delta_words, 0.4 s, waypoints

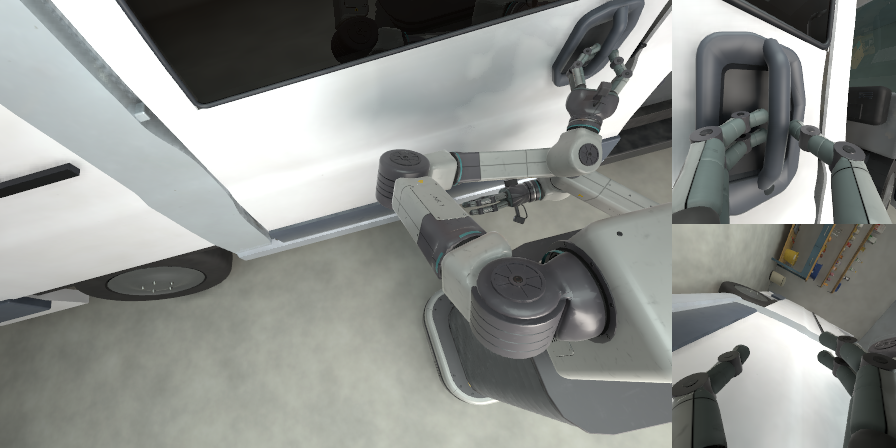R 245 964 417, -98 13 -15, -4 -86 -50, 76, tips 0 -47 146, 12 46 146, -12 46 147. L 488 650 614, 36 -25 90, 93 -2 -38, 20, tips 0 13 144, 12 -24 145, -12 -24 144. Camera 1854, -14 92 37, 99 15 0

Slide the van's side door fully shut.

R near 1 tipaway 0 open 1t500500499i500500500m500500500 L right 1 near 61 tipaway 0 open 33t500520502i500490502m500487502
